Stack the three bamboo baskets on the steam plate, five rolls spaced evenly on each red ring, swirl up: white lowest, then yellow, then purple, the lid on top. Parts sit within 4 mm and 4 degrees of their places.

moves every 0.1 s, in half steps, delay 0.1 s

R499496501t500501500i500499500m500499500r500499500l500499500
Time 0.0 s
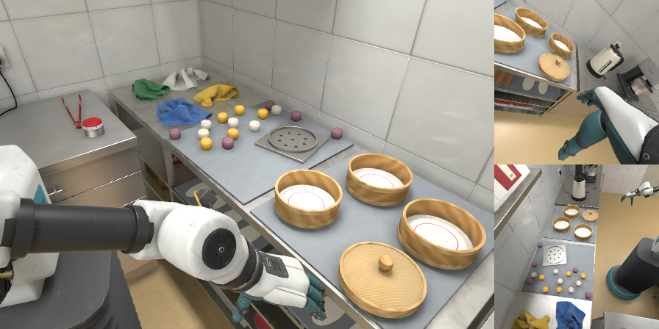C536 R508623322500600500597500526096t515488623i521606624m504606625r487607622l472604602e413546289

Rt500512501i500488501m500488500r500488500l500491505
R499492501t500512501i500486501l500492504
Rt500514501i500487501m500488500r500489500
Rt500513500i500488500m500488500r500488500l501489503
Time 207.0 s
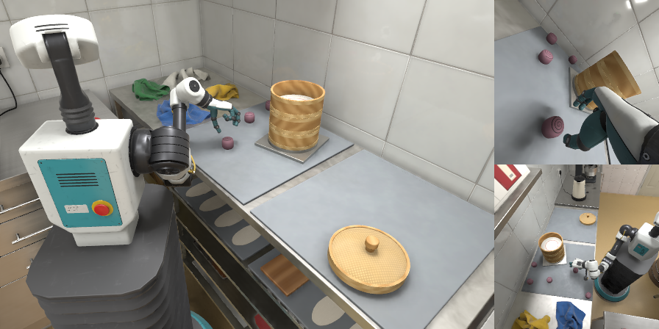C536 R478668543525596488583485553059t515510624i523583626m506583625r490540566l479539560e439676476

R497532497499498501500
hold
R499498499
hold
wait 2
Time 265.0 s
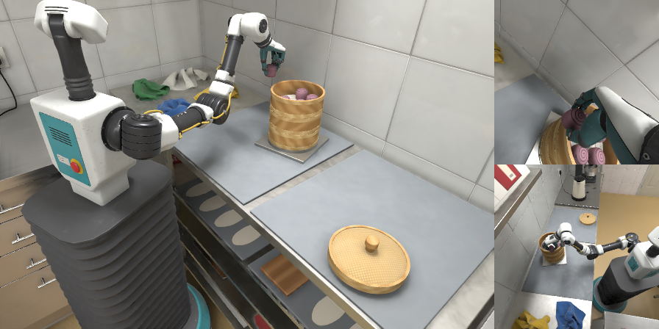C536 R525614559506600507569491572035t515521624i523571625m506571625r490542559l478541553e471628503

B498503445
B498502455
B498502464
B499501474
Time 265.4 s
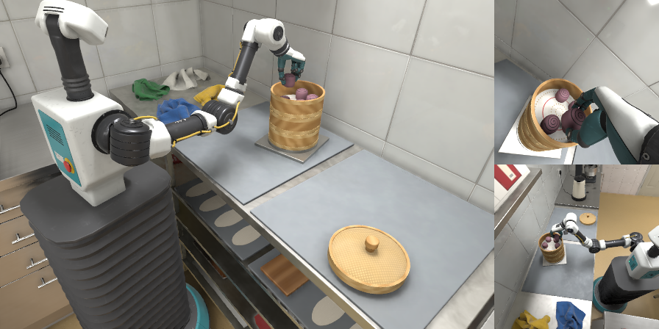C536 R538614537507600506579491561035t516521624i524571625m506571625r490542559l478541553e475628491

B499501484
hold
hold
hold
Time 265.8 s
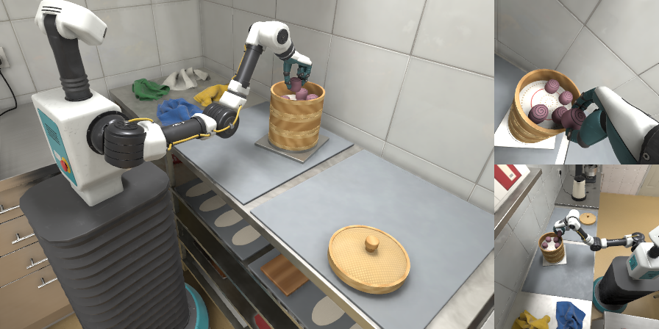C536 R541614531507600505581491558035t516521624i524571625m506571625r490542559l478541553e476628488

Rt499506499
hold
hold
R494498511500498500500
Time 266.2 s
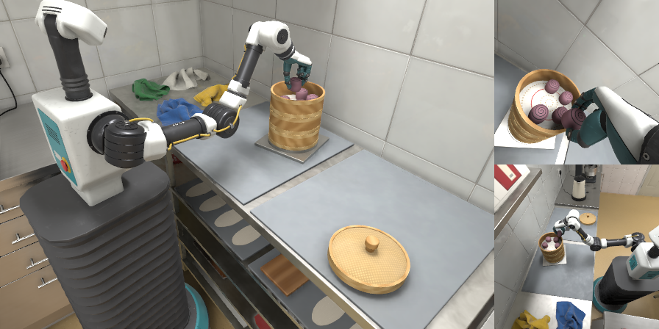C536 R541614531507600505581491558034t515521624i524571625m506571625r490542559l478541553e475628488

R492498529500496500500
R489500555500488500500
R487502573500482500500
R485508592499476499500
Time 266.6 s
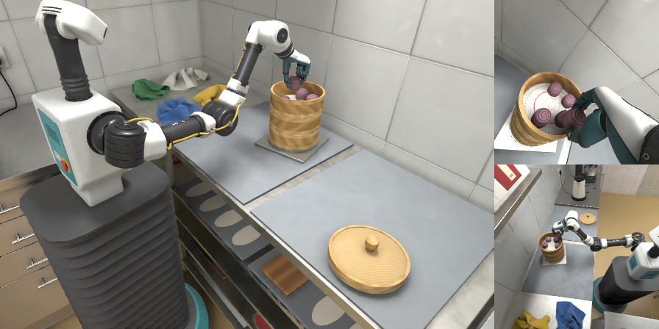C536 R540614538506600506578492562034t515522624i524571625m506571625r490542559l478541553e473625491

R482512600500474497500
R483516596501474499500
R485520580501478499500
R490520553501486499500
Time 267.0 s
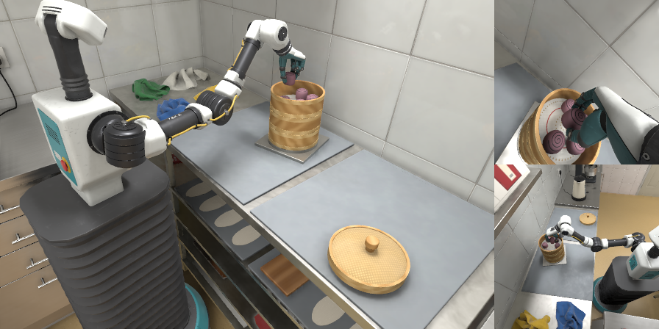C536 R538617554506600506568492573034t515522624i524571625m506571625r490542559l478541553e470619494

R492520529501492499500
R497512511
hold
hold
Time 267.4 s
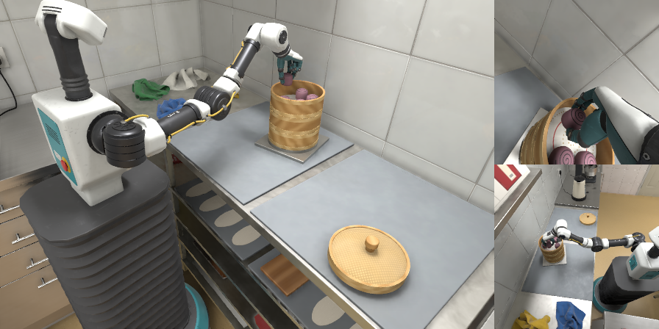C536 R537621562506600507563491577034t515522624i524571625m506571625r490542559l478541553e469617495

hold
R496508498
R497522500
R497544500
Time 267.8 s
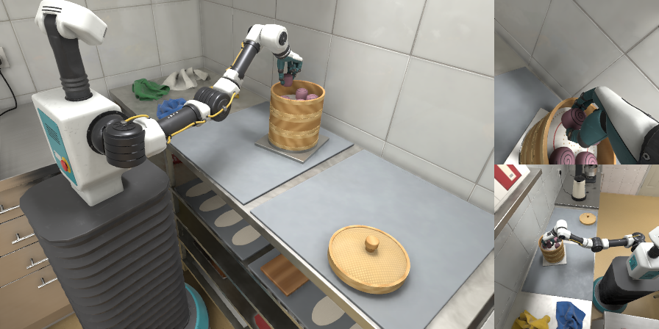C536 R537623562506600507563491577034t515522624i524571625m506571625r490542559l478541553e469617495

R497554500
R496556498
R496546498
R494532500
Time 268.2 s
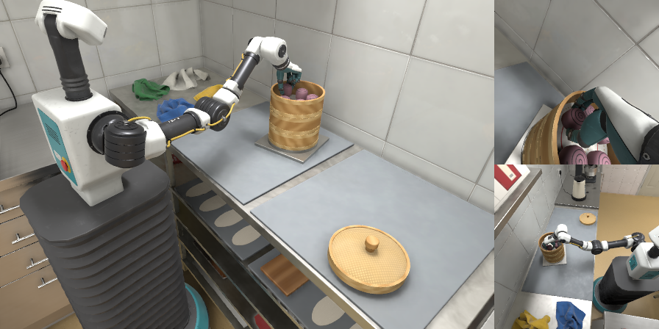C536 R537633562506600507563491577034t515522624i524571625m506571625r490542559l478541553e468626494

R496522501
hold
R497500500
hold
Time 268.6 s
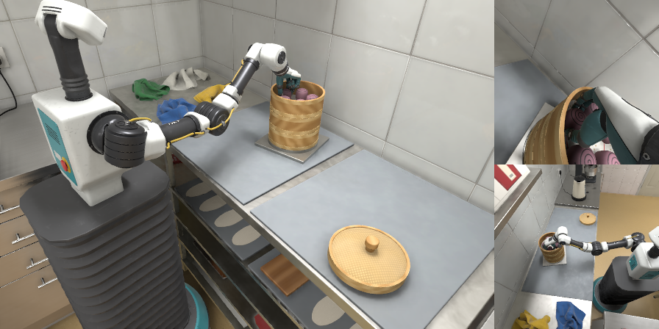C536 R537638562506600507563491577034t515522624i524571625m506571625r490542559l478541553e468630494

hold
Rt501506499m501497499
Rt501504499m501498499
R496498498t500502500i500499500m500499500
R496500498t500499500i500501500m499501500
Rt500497500i500504500m499504500
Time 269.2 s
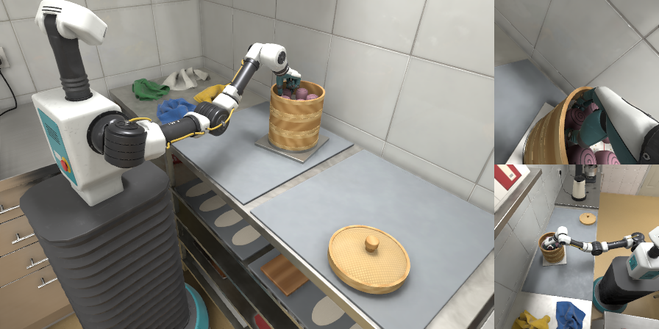C536 R537638562506600507563491577036t515520624i524571625m506571625r490542559l478541553e468630494

Rt500495500i500506500m500506500
Rt500491500i500509500m500509500r500499503l500499502
Rt500494500r500499505l501498503
R497492500t500497500l500499502
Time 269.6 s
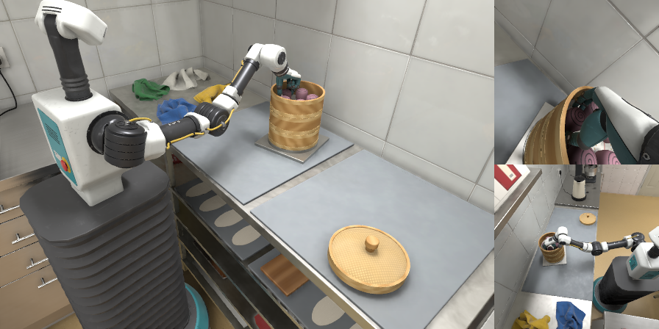C536 R537638562506600507563491577052t515513624i524580625m506580625r490541561l478540555e468630494

R497484500i500501500r500500504l500500502
R497466500r500500502l500500502
R494448500r500500502
R494424500l501500502
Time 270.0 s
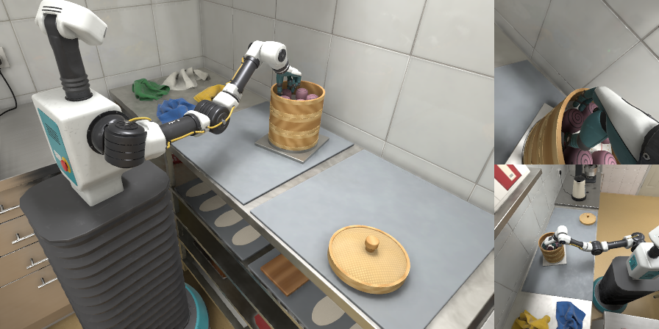C536 R537633562506600507563491577054t515512624i524581625m506581625r490541565l478540558e468626494

R494412500
R497416500
R496436498l500499501
R497462500
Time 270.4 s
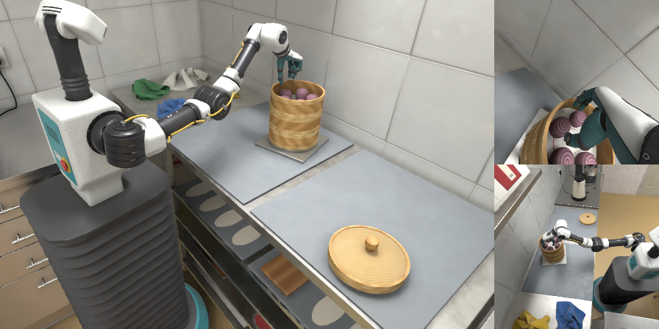C536 R537618562506600507563491577054t515512624i524581625m506581625r490541566l479539559e469613495

R497482500
R497494500
hold
hold
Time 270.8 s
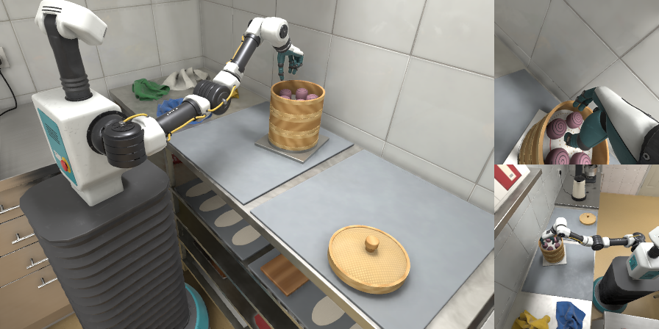C536 R537616562506600507563491577054t515512624i524581625m506581625r490541566l478539560e469611495

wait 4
R496498498
hold
hold
hold
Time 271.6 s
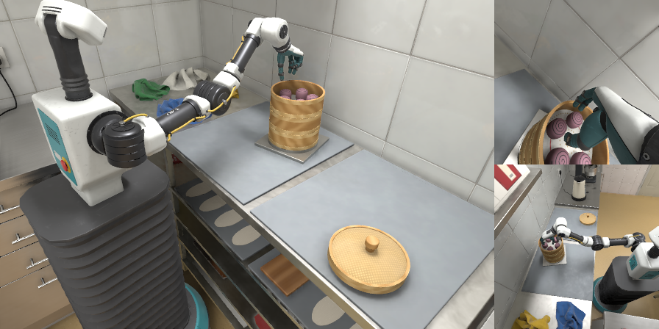C536 R537617562506600507563491577054t515512624i524581625m506581625r490541566l478539560e469612495

R497490491t500495500i500505500m500505500
R502484479500502500500
R510486452500506500500
R516494430500510500500
R522506404500520500500
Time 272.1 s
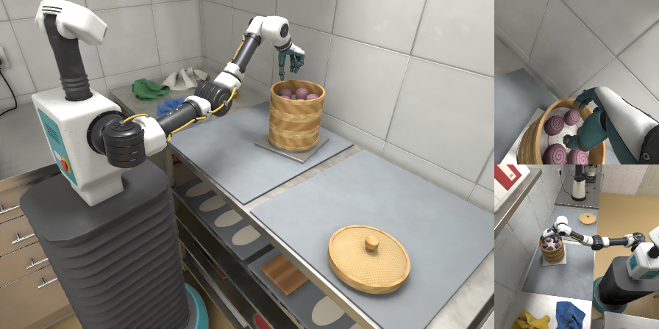C536 R538615556506600507565491576063t515508624i524586625m506586625r490541566l478539560e472616493

R528512393500528500500
R530520386500534500500
R529520388499536499500
R529524388499538499500
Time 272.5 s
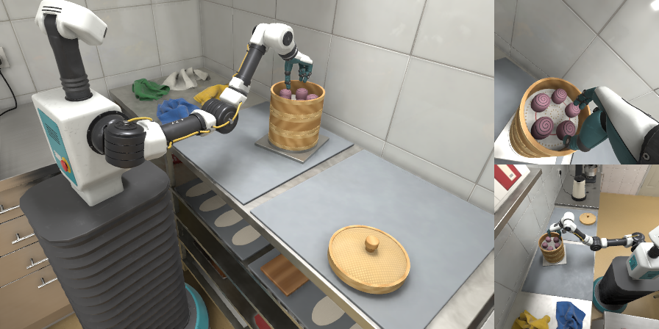C536 R544618536507600506578490562063t515508624i524586625m506586625r490541566l478539560e476630487

R529522388499538499500
R530524389500536500500
R530524386500538500500
R529524388500538500500
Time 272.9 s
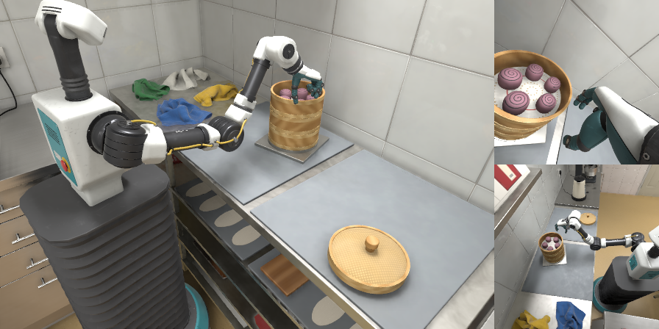C536 R551623514509599505591489541063t515508624i524586625m506586625r490541566l478539560e482640477

R530524389500536500500
R529524388500536500500
R529524388501538499500
R527522389501538499500
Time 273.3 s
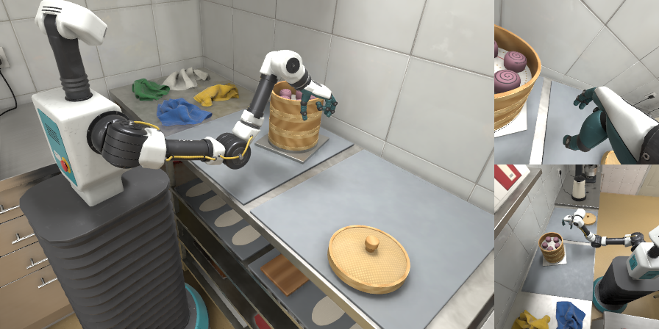C536 R557629492510599503598489517063t515508624i524586625m506586625r490541566l478539560e487648464

R529522388503538500500
R529522388501538501500
R527524389501536501500
R529524388501538501500
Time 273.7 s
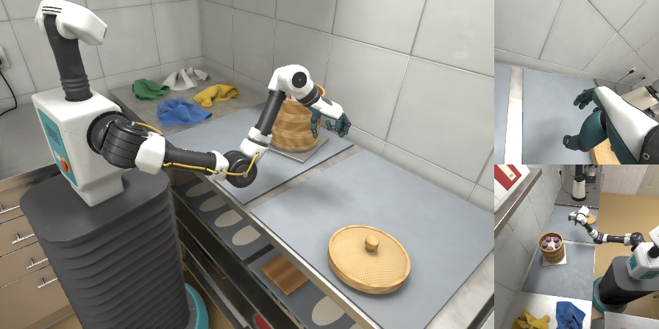C536 R562633473511599502599489495063t515508624i524586625m506586625r490541566l478539560e491651451

R527522389501538501500
R526522388501538501500
R524522386503538503500
R523524385501538504500
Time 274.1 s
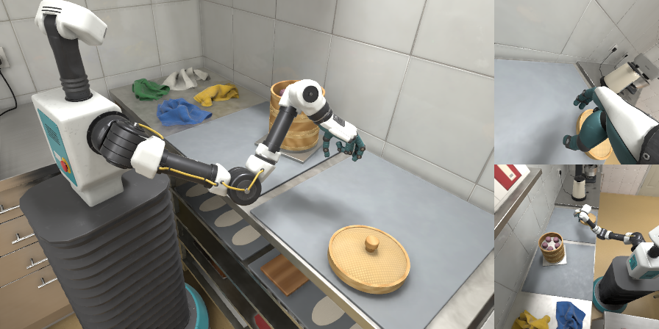C536 R568638451510600501595491470063t515508624i524586625m506586625r490541566l478539560e493653433

R522522386503540506500
R522524386501540507500
R520522387501540507500
R520526387501538507500
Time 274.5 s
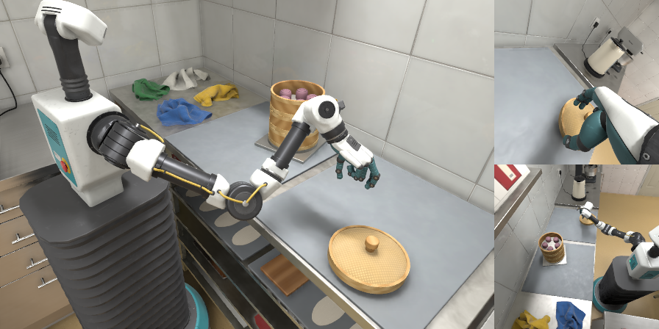C536 R573644428506600500584495446063t515508624i524586625m506586625r490541566l478539560e494650415

R519528389500538506500
R518530394500532506500
R518532406498524504500
R512532428500514503500
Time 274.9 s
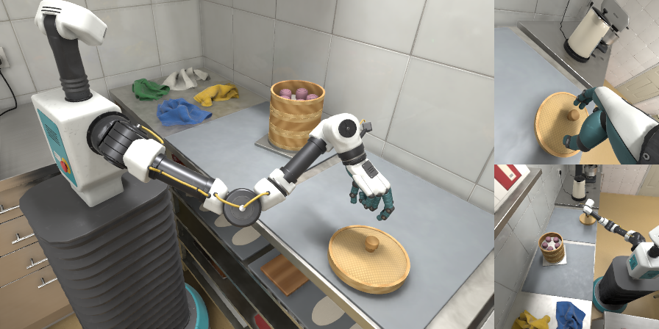C536 R578651404501600500567500425063t515508624i524586625m506586625r490541566l478539560e493644403

R505528456
R501516477500502500500
R499506493
hold
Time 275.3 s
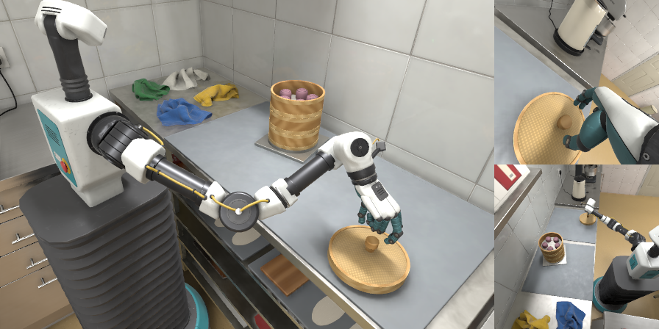C536 R579656395500600500563501422063t515508624i524586625m506586625r490541566l478539560e492643398

hold
hold
hold
R496510501t500506500i500495500m500495500
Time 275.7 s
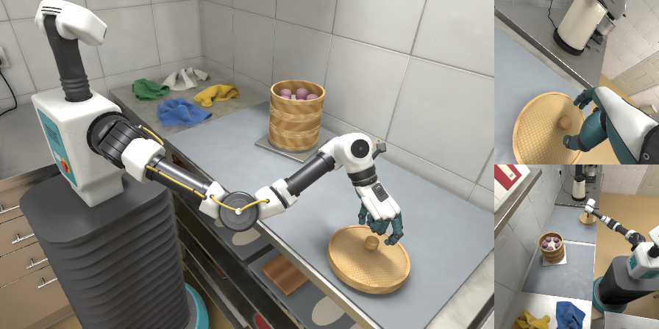C536 R579656396500600500563500422063t515508624i524586625m506586625r490541566l478539560e492643398

R494524503
R494538503t500506500i500495500m500495500
R496540501499500499500t500504500i500495500m500495500
R496532501t500504500i500495500m500495500
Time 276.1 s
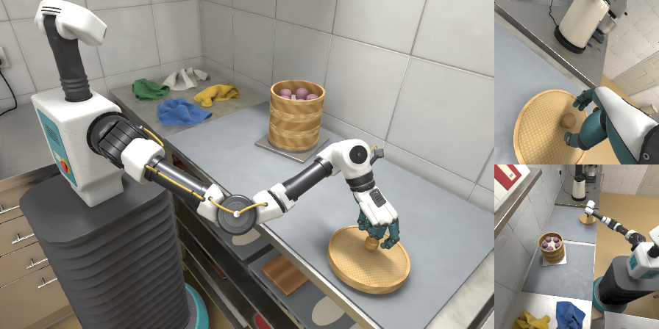C536 R579663396500600500563500422051t515514624i524580625m506580625r490541566l478539560e490645396

R496522501t500504500i500495500m500495500
Rt500504500i500495500m500495500
Rt500504500i500495500m500495500
R497496500t500504500i500495500m500495500
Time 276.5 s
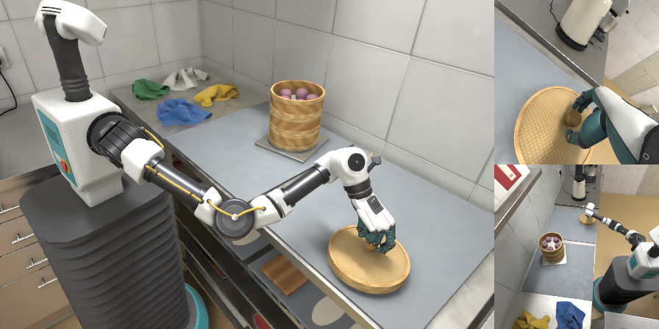C536 R579666396500600500563500422039t515519624i524573625m506574625r490541566l478539560e489646395

Rt500504500i500495500m500495500
Rt500504500i500495500m501495500
Rt500504500i500495500m501495500
Rt500504500i500495500m500495500
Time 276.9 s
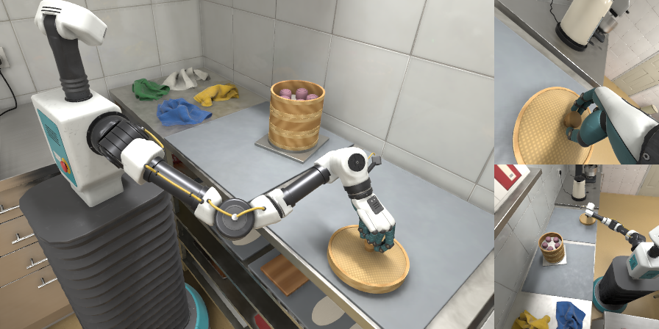C536 R579666396500600500563500422029t515523624i524567625m507567626r490541566l478539560e489646395

Rt500499500i500497500m500497500
Rt501514496i499494498m499494497r500500499l501500499
Rt503529490i498488495m499488494r500500497l501500497
Rt504540483i497483493m499483491
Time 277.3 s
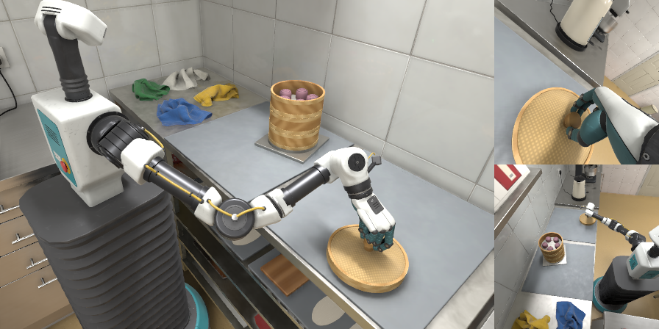C536 R579667396500600500563500422025t515525624i524565625m506565625r490540565l479539558e489646395

R496494501t504537485i498482494r500500497l501500497
R496488501i498481494m500482492r500500497l501501497
R496480501
R497472500r500500497l500500498
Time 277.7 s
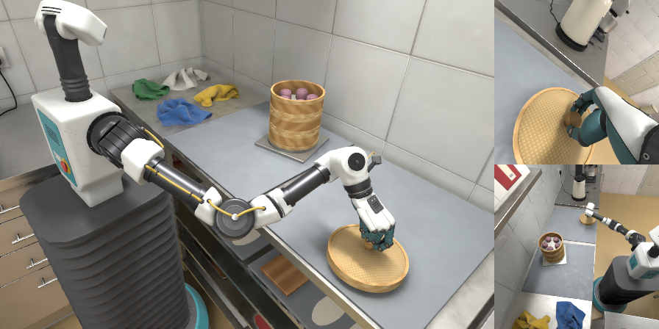C536 R579666396500600500563500422024t515526624i525565625m506565625r490540561l479539555e489646395

R497466500l500500498
R496454501r500501497l500500498
R496442501
R496430501
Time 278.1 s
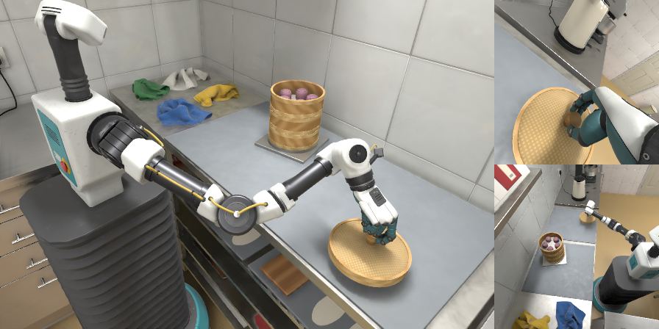C536 R579657396500600500563500422024t515526624i525564625m507565625r490541558l479540552e491644398

R496426501r500501498l500501499
R496432501
R496442498
R496458498r499501499l500501499
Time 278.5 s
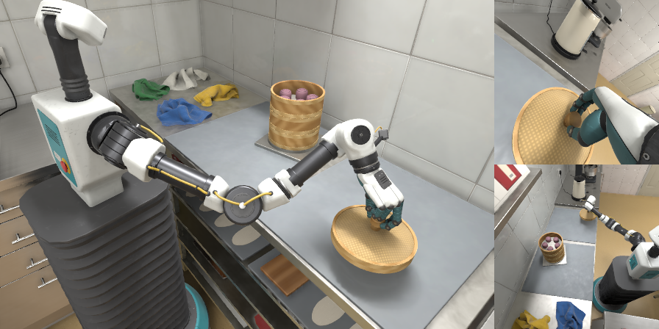C536 R579645396500600500563500422024t515526624i525564625m507565625r490542556l478541551e495640404

R496470498
R496482501
hold
hold
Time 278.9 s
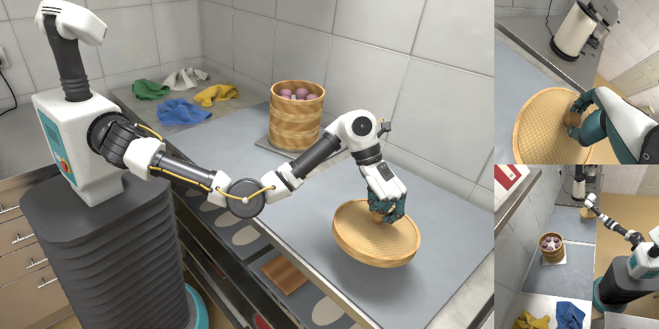C536 R579642396500600500563500422024t515526624i525564625m507565625r490543556l478541551e496638407

hold
B500500504
B500500515
B500500531
B500500548
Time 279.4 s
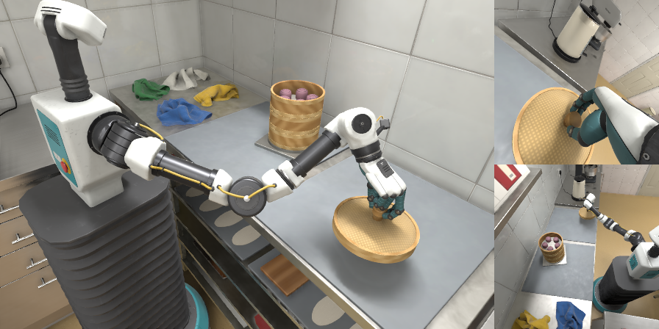C536 R580641401500600500565500424024t515526624i525564625m507565625r490543556l478541551e497638408

Rt505537484i496482493r500501500 B500500560
B500500569
B500500572
B500500571
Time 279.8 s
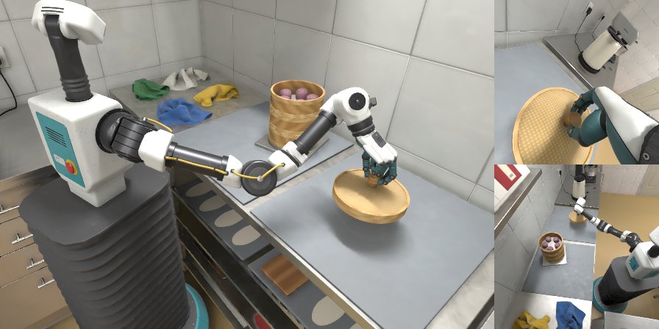C536 R587642437500600500578500437024t515526624i524565625m507566625r490543556l478541551e504638427

B500500566
B500500557
B500500544
B500500528
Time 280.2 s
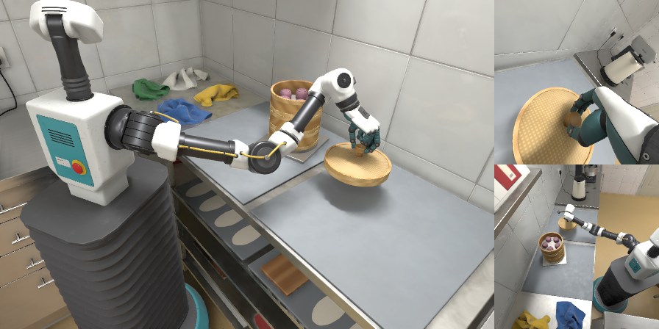C536 R587642477500600500588500453024t515526624i524565625m507566625r490543556l478541551e507638454

B500500511
hold
hold
hold
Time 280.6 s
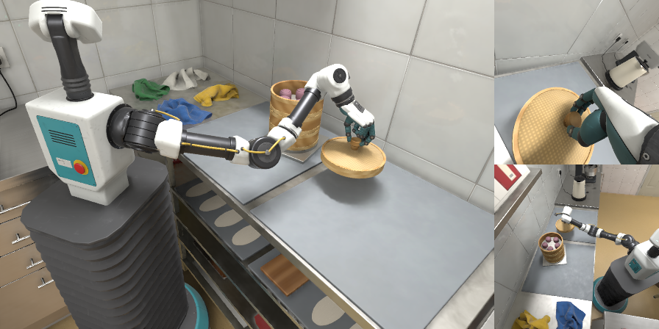C536 R587641480500600500589500455024t515526624i524565625m507566625r490543556l478541551e507638456

hold
R497494500
R496484498
R496470498
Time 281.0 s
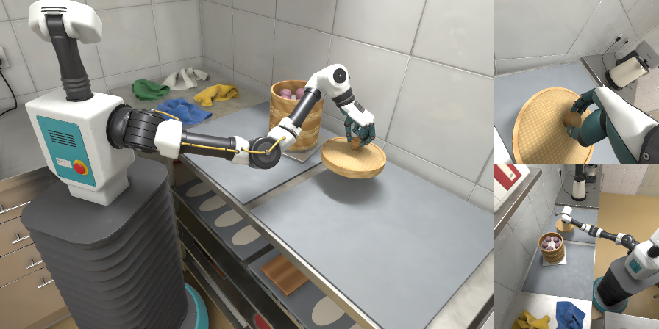C536 R587641480500600500589500455024t515526624i524565625m507566625r490543556l478541551e507638457

R496450498500498500500
R496434498500494500500
R494420500500492500500
R493414504500490500500
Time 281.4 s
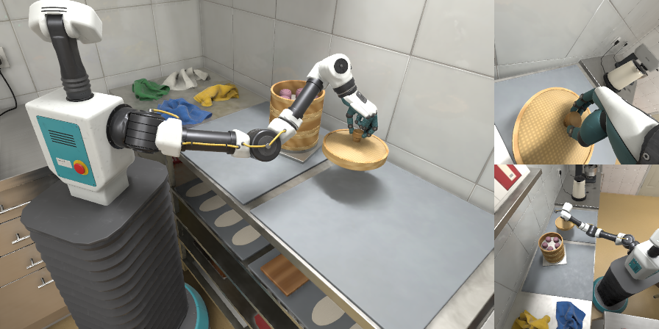C536 R587630480500600500591500457024t515526624i524565625m507566625r490543556l478541551e508632464

R491414508500488500500
R487418512499488499500
R485426517499488499500
R482432522500490497500
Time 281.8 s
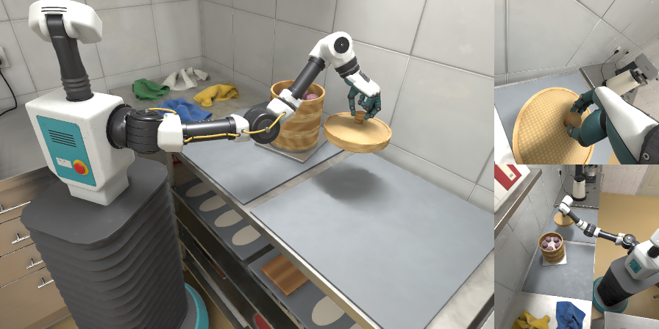C536 R586615483500600500594500465024t515526624i524565625m507566625r490543556l478541551e506620474

R479438528500490500500
R476442533500490500500
R473448539500490500500
R472454543501490499500
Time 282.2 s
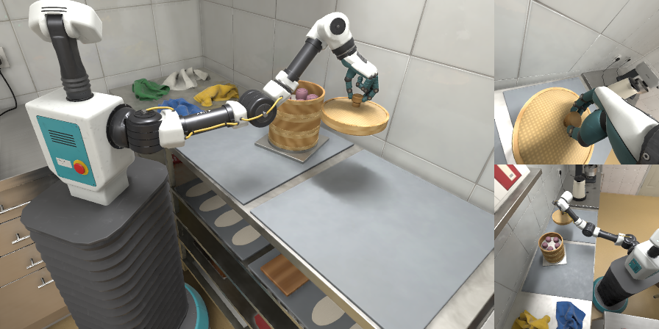C536 R583605488500600500596500470024t515526624i524565625m507566625r490543556l478541551e504613480

R469462549500490500500
R466466551500490500500
R462474558500490500500
R459478564501490499500
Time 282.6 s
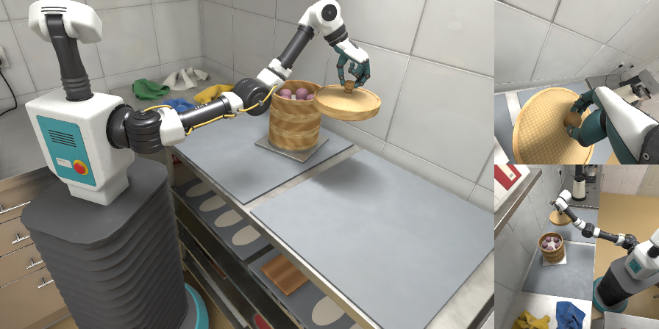C536 R576598500500600500597500478024t515526624i524565625m507566625r490543556l478541551e499606488

R454484574500488500500t506536485i497481493
R451490579500486500500
R444494592500484500500
R439496602501482499500
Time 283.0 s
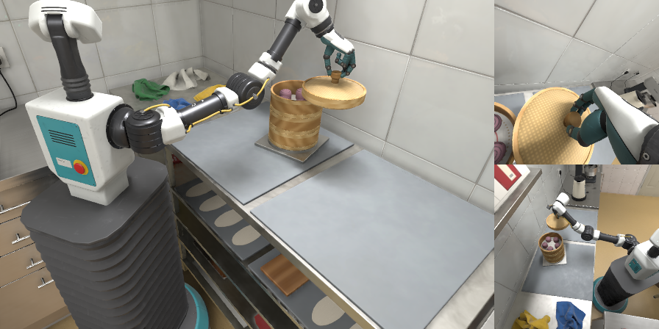C536 R568596515501600500599499487024t516526624i524565625m507565625r490543556l478541551e493605496

R438496606500482500500
R436498604500482500500
R438500600500482500500
R441502597501484499500
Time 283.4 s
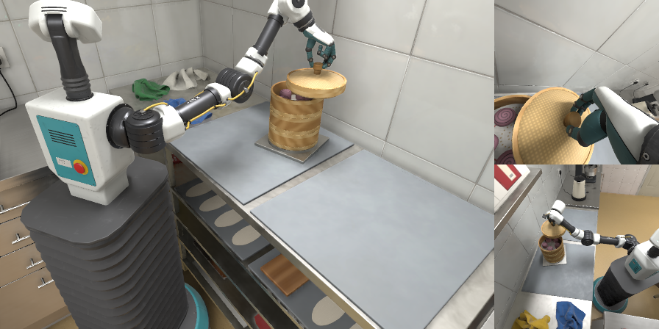C536 R556597536501600500600499499024t516526624i524565625m507565625r490543556l478541551e484604505

R448506585501488499500
R457508568500492500500
R470514544
R481514526501498501500
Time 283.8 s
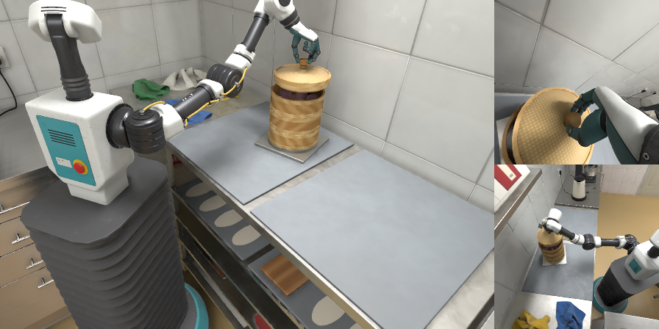C536 R548599551501600499600499505024t516526624i524565625m507565625r490543556l478541551e478603511

R491512511
R494504503
hold
hold
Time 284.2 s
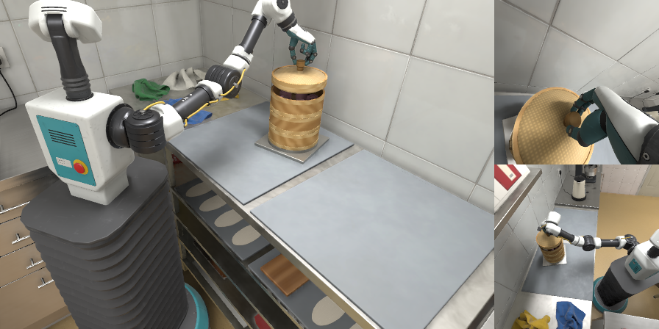C536 R547601553500600500600500505024t516526624i524565625m507565625r490543556l478541551e477605511

Rt504537484
hold
hold
R496508496500500497500
R496520493
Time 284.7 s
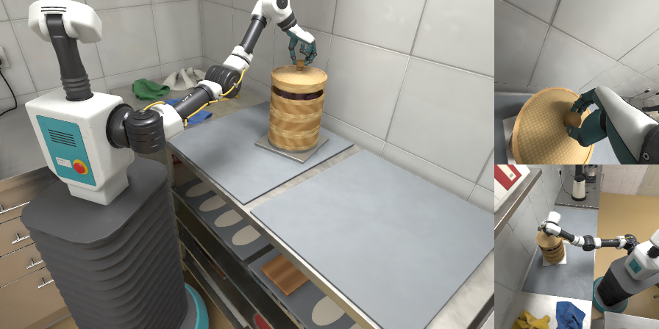C536 R547601553500600500600500505024t516526624i524565625m507565625r490543556l478541551e477606511

R496526493
R496520496
R496514498
R496512498
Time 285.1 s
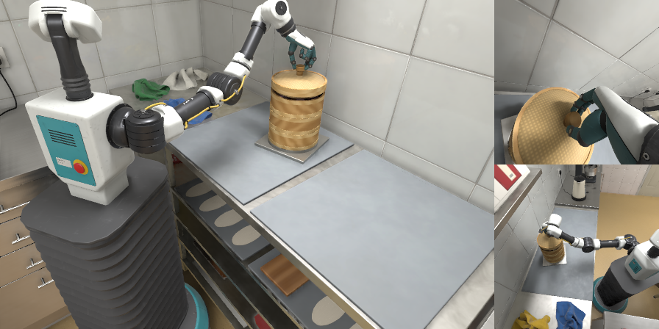C536 R547606552502600500600498505024t516526624i524565625m507565625r490543556l478541551e478612511

R496508498
R496508498t503536485
R496504498
hold
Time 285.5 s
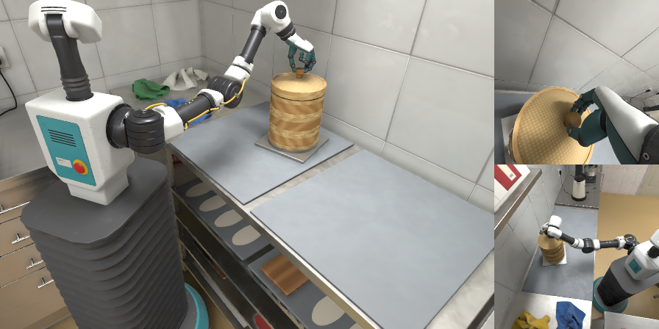C536 R547609552502600500600498505024t515526624i524565625m507565625r490543556l478541551e478615511

hold
Rt503528490i498486495m499486494
Rt501510498i499495499m500495499
Rt500499500i500501500m500501500
Rt500497500i500503500m500503500
Rt500496500i500505500m500505500
